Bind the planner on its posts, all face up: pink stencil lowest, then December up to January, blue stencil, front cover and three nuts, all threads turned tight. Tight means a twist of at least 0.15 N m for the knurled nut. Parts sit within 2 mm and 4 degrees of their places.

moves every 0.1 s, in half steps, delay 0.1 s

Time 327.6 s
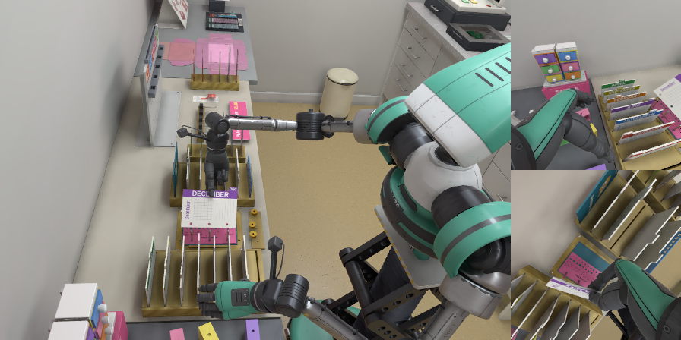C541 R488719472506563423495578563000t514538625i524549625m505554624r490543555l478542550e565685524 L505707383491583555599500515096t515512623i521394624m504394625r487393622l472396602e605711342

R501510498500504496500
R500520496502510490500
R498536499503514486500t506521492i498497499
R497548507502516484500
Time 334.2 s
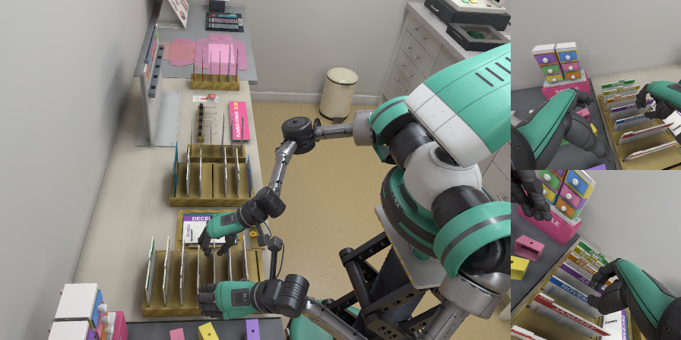C541 R495720418485599499401485493013t515533624i524561625m506561626r490540566l479540559e553681503 L505707383492583555599500515096t515512623i521394624m504394625r487393622l472396602e605711342

hold
R500504500
R500516500
R500528500t500505500i500495500m500494500
R500540500
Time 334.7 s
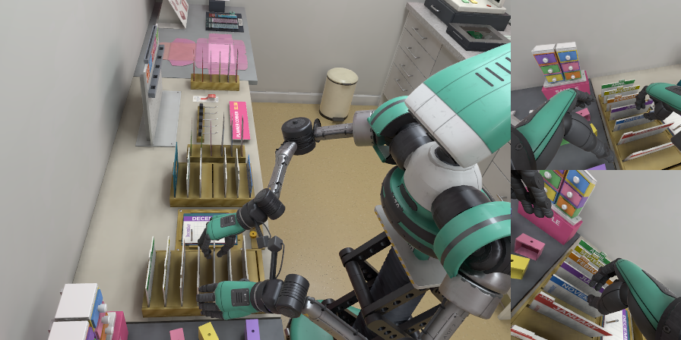C541 R495724418485599499401485493012t515533624i524560626m507560626r490540566l479540559e553682503 L505707383491583555599500515096t515512623i521394624m504394625r487393622l472396602e605711342

R501542503t500505500i500494500m500494500
R501534503t500505500i500494500m500494500
R500522500t500505500i500494500
Rt501503499i500498499m500498499
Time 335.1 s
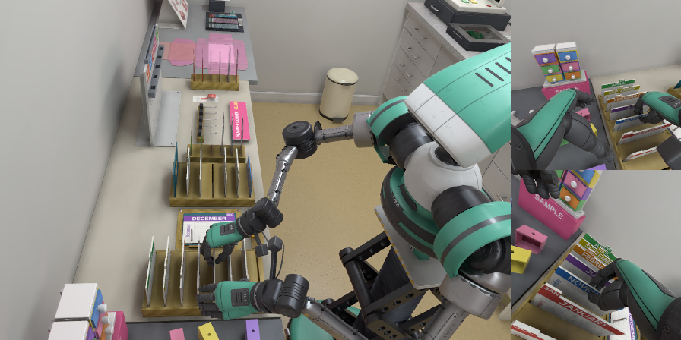C541 R495731419485599499401485493001t515538625i524554626m507554626r490540566l479540559e555685503 L505707383492583555599500515096t515512623i521394624m504394625r487393622l472396602e605711342

Rt502509497i499496498m499496497r500500498l500500499
Rt503516493i498494496m499493495r500500497l500500497
Rt503517493i498493497m499492496
Rt502517494i498491497m499491496r500500497
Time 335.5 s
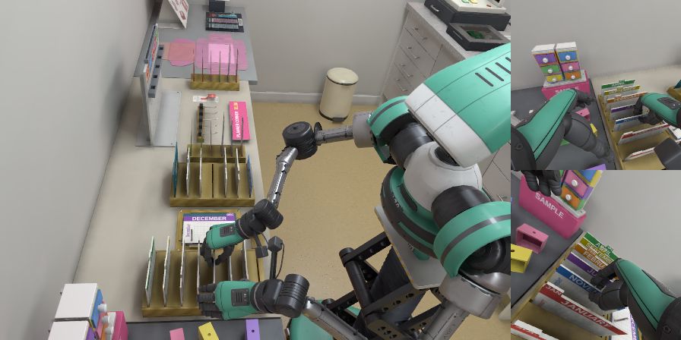C541 R495731418485599499401485493000t515540624i524553625m506553625r490540564l479540557e555685503 L505707383492583555599500515096t515512623i521394624m504394625r487393622l472396602e605711342

R499496502r500500497l501501498
R499494502l501501498
R500482500t503517493r500500497l501501498e495488502
R502464501l500500498e492480503
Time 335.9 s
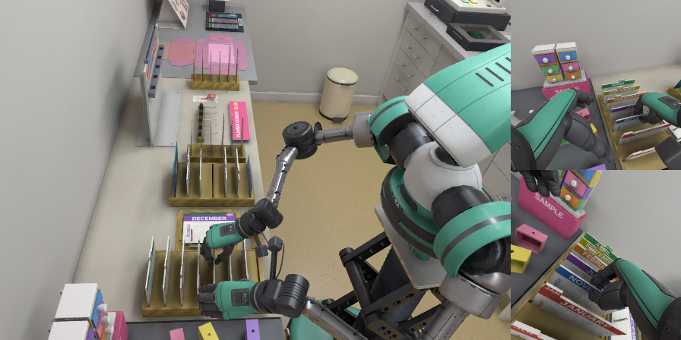C541 R495730418485599499401485493000t515539624i524553626m506553626r490540560l479541554e554684503 L505707383492583555599500515096t515512623i521394624m504394625r487393622l472396602e605711342

R502442501r500501497l500500498e490476503
R500422500498502499500e489472500
R501412498496508494500r500501498l500501498e487468495
R498408499491516490500
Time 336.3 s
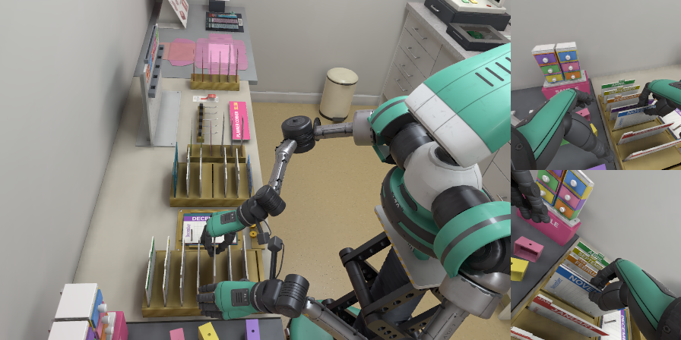C541 R495714419486599497401486496000t515539624i524553626m506553626r491541558l479541552e552678503 L505707383491583555599500515096t515512623i521394624m504394625r487393622l472396602e605711342

R499414504489522485500r499501499
R495428513487528482500
R493448529486530482500
R493470553484530481500r500501499
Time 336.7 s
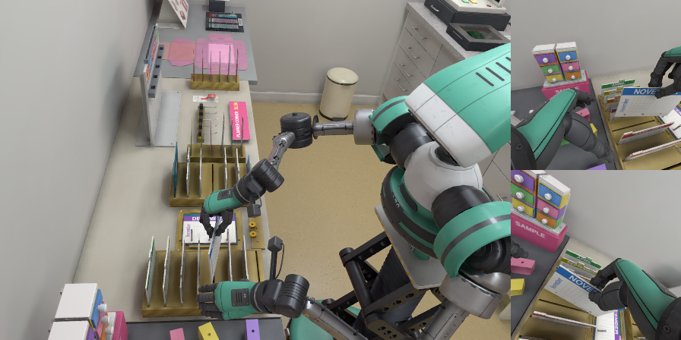C541 R494699421497599489401499516000t515539624i524553626m506553626r490542557l478542551e550673501 L505707383492583555599500515096t515512623i521394624m504394625r487393622l472396602e605711342

R489488575484530481500
R487498585486530482500e515500551
R488500587486530482500
R488498587486530482500
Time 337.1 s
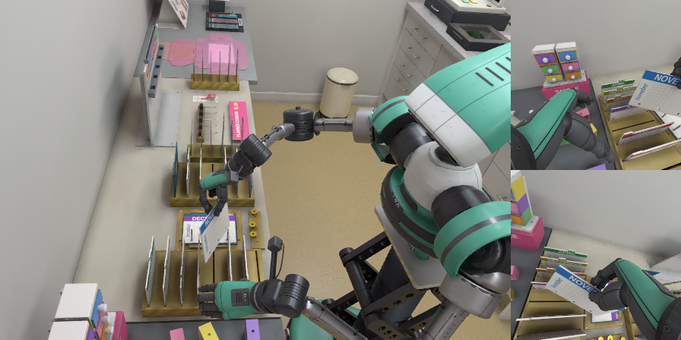C541 R492697438507597476408516537000t515539624i524553626m506553626r490542556l478542551e553674511 L505707383492583555599500515096t515512623i521394624m504394625r487393622l472396602e605711342

R488500587484530481500
R487500589484530481500
R489500590486530482500
R490500588486530482500
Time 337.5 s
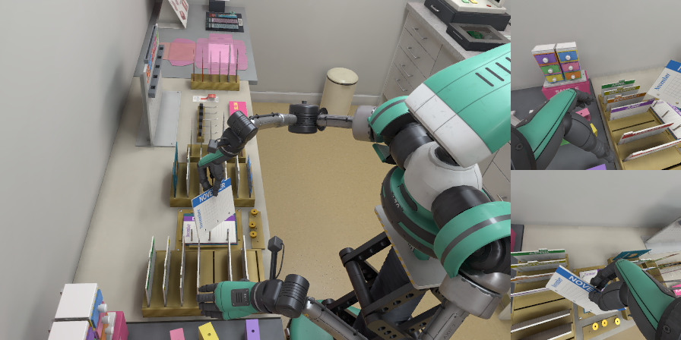C541 R490697455513592464420531552000t515539624i524553626m506553626r490542556l478542551e557675519 L505707383491583555599500515096t515512623i521394624m504394625r487393622l472396602e605711342

R492502578486530482500e518492532
R491500563486530482500
R494500543484530481500
R498502523484530481500
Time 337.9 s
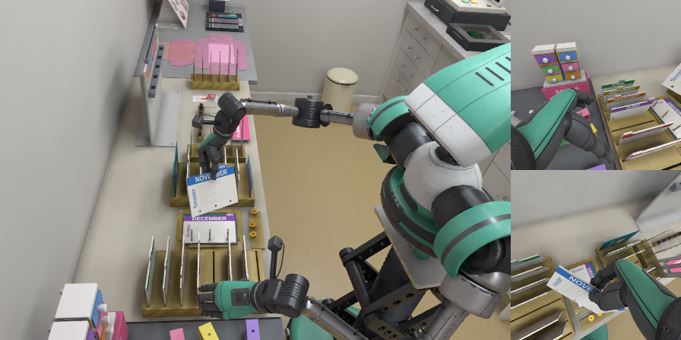C541 R488697471516584448442551564000t515539624i524553626m506553626r490542556l478542551e561674526 L505707383491583555599500515096t515512623i521394624m504394625r487393622l472396602e605711342

R499508508486530482500t502517494i497491496r500501500
R501520503486528482500
R501538503486528482500
R501558503486530482500
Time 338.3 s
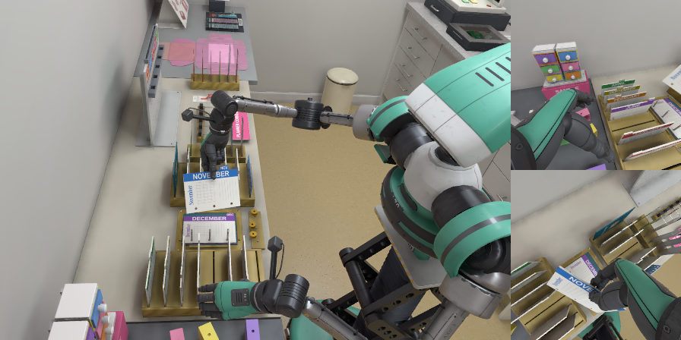C541 R488702472514575435465565568000t514539624i523552625m506553626r490543556l478542551e562677525 L505707383492583555599500515096t515512623i521394624m504394625r487393622l472396602e605711342

R501566503483530483500
R501568503483530483500
R502558501487526484500
R502540501492520488500
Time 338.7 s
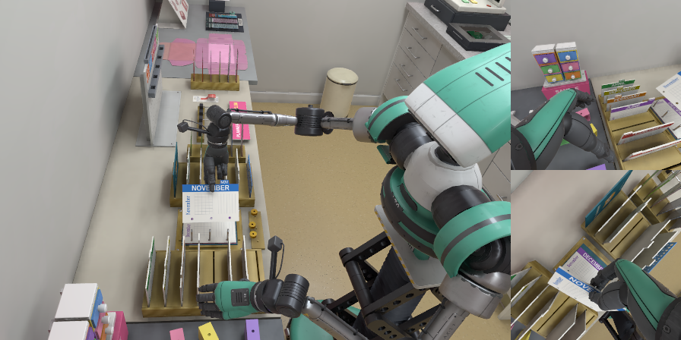C541 R488716472508565425489576564000t514539624i523552625m506553626r490543556l478542551e564683525 L505707383492583555599500515096t515512623i521394624m504394625r487393622l472396602e605711342

R502522501495512492500
R502508501
hold
hold
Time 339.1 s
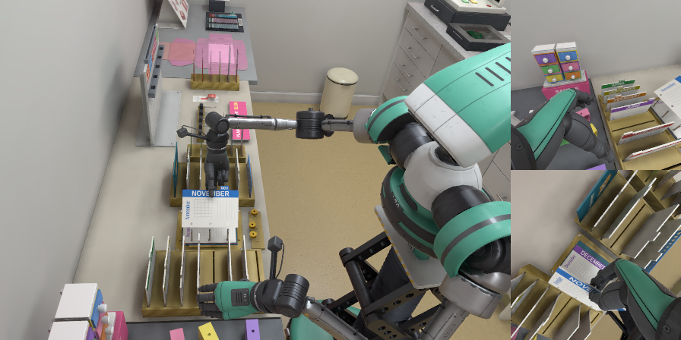C541 R488719472506563423496578563000t514539624i523552625m506553626r490543556l478542551e565684524 L505707383491583555599500515096t515512623i521394624m504394625r487393622l472396602e605711342

hold
hold
R500498500
hold
R500498500
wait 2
R500508500
R500518500
R500534500500498500500
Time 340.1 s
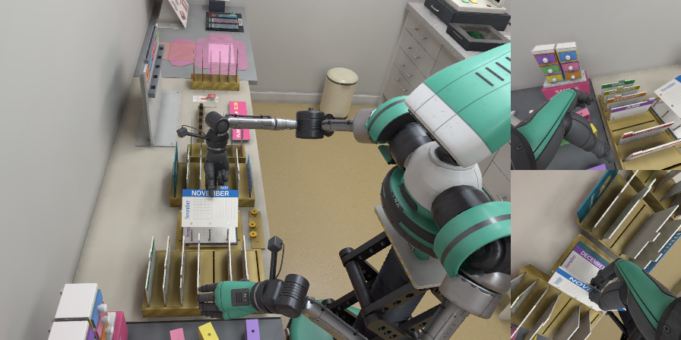C541 R488720472506563423495578563000t514539624i523552625m506553626r490543556l478542551e565685524 L505707383491583555599500515096t515512623i521394624m504394625r487393622l472396602e605711342

R499546504
R498550510
R498546516500498500500e507506505
R500540517
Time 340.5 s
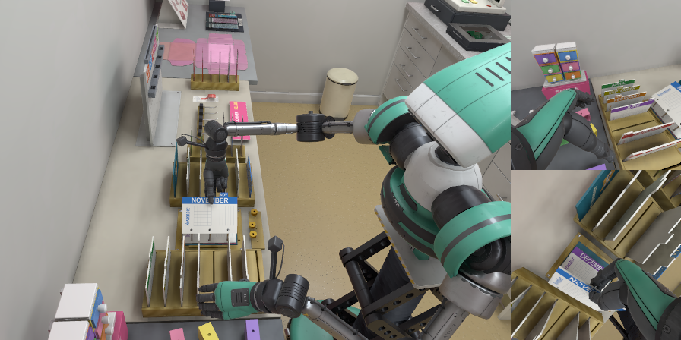C541 R488729473507563423495578563000t514539624i523552625m506553626r490543556l478542551e566687524 L505707383492583555599500515096t515512623i521394624m504394625r487393622l472396602e605711342

R501532515
R500524511
R500516506
R501508503
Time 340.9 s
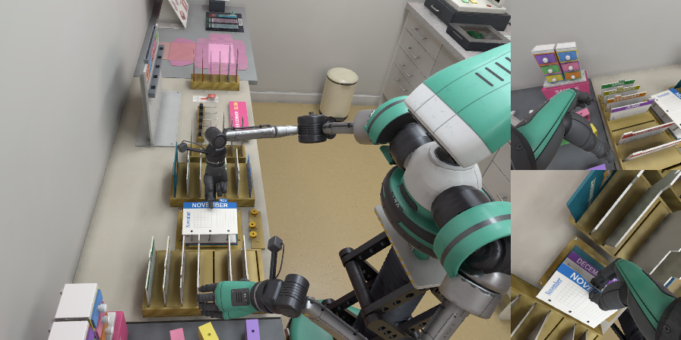C541 R488736476508563423494578563000t514539624i523552625m506553626r490543556l478542551e567688524 L505707383491583555599500515096t515512623i521394624m504394625r487393622l472396602e605711342

hold
R500500500
hold
hold
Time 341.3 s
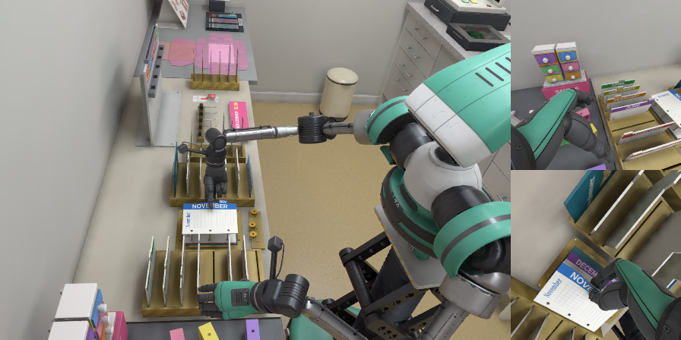C541 R488737476508563423494578563000t514539624i523552625m506553626r490543556l478542551e567689524 L505707383491583555599500515096t515512623i521394624m504394625r487393622l472396602e605711342

R500498504500502500500
R498498510
R498500510
R500500506
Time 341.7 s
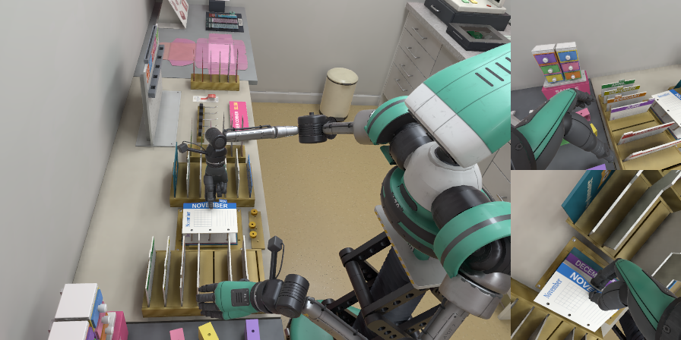C541 R488737478507563423495578563000t514539624i523552625m506553626r490543556l478542551e568688525 L505707383491583555599500515096t515512623i521394624m504394625r487393622l472396602e605711342

R500502504
R500504504
hold
hold
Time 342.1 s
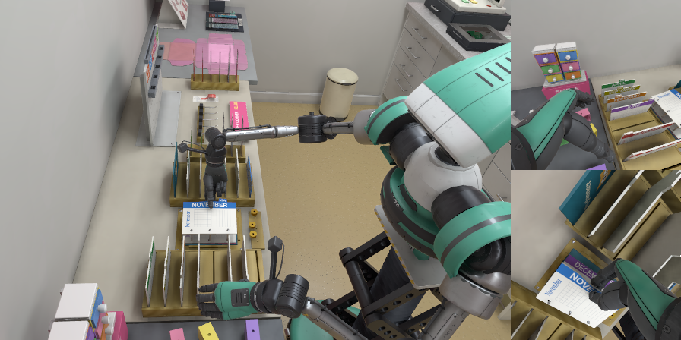C541 R487738478507563423495578563000t514539624i523552625m506553626r490543556l478542551e568689525 L505707383492583555599500515096t515512623i521394624m504394625r487393622l472396602e605711342

hold
R499510502
R500522500t502513495i499494497m500493496
R500532500t501505499i500498499m500498499
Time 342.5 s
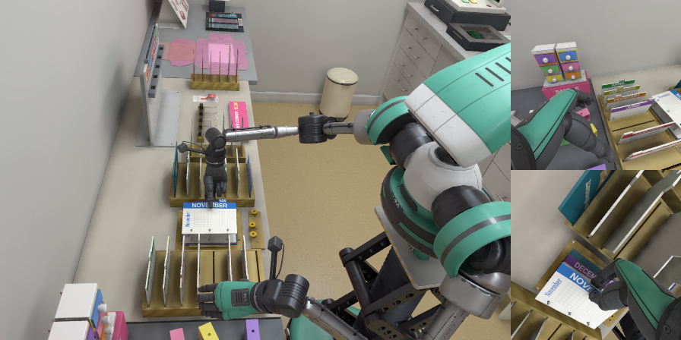C541 R487739478507563423495578563000t514539624i523552625m506553626r490543556l478542551e568689524 L505707383491583555599500515096t515512623i521394624m504394625r487393622l472396602e605711342

R501536498t500499500i500501500m500501500
R501526498t500499500
R500512500503500499500t500498500i499502500m500502500
R500500504513500501500t500498500i500502500m500502500
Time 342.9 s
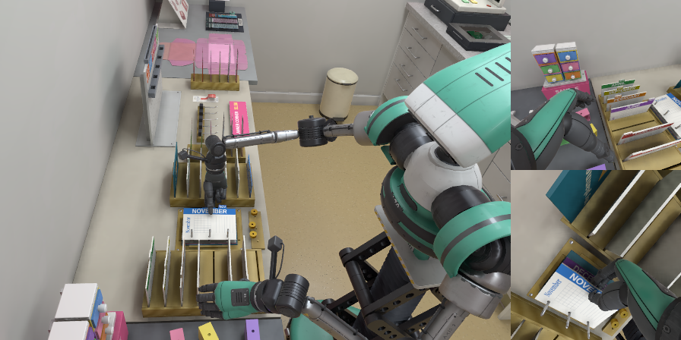C541 R487746478507563423495578563002t514537625i524554626m506555626r490543556l478542551e568691523 L505707383492583555599500515096t515512623i521394624m504394625r487393622l472396602e605711342

R500494511525500503500t500495500i500506500m500507500r500499501l500499501
R499492515535498505500t501495500r500500503l500499504
R498492516536494507500t501497500m500504500r500498506l500499503
R499490515528486511500m500501499r500499503l501499506
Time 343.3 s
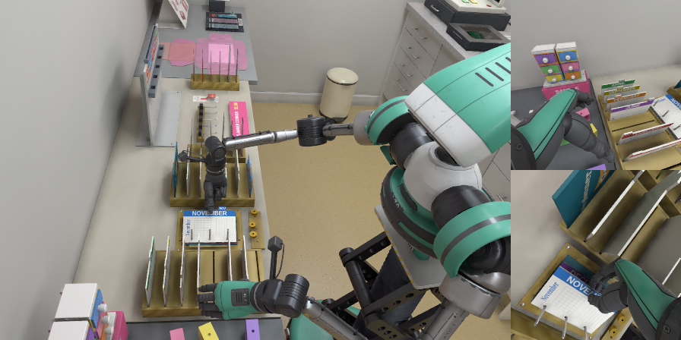C541 R487745481507577437492564577013t514532625i524560626m506561626r490542558l478541553e566689523 L505707383491583555599500515096t515512623i521394624m504394625r487393622l472396602e605711342

R499486513521476512500r500497504
R500474506518470515500r500498503
R499456502515468516500r500499503l500500502
R501438498513468516500r500500502e503472525
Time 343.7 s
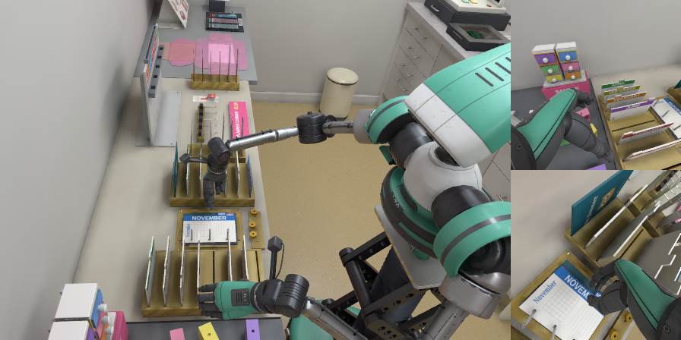C541 R487742484508586450475550583014t515532625i524560626m506561625r490540563l479540558e567687525 L505707383492583555599500515096t515512623i521394624m504394625r487393622l472396602e605711342

R501428498511468515500l500499501
R495422509511466515500r500501502
R485424522513466516500
R470436544513468516500
